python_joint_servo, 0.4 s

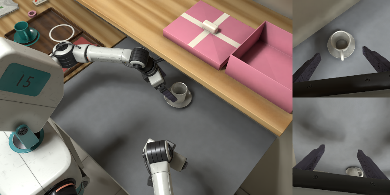R joints 124 74 -102 129 -84 82 -142, 415 -272 150, 38 12 -92, -30 95 0, 100. L joints 92 9 -80 67 -108 77 35, 645 -20 113, 43 -19 -88, -40 -92 0, 128. Torso joints 250. Camera 79 -535 1140, 37 43 -82, 75 -66 -1
right.servo_j([2.166, 1.297, -1.784, 2.257, -1.470, 1.430, -2.473])
right.gripper.move(0.100)
left.servo_j([1.607, 0.153, -1.400, 1.164, -1.885, 1.336, 0.608])
left.gripper.move(0.128)
torso.move(0.250)

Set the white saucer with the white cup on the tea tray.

left.servo_j([1.538, 0.072, -1.432, 0.998, -1.917, 1.236, 0.538])
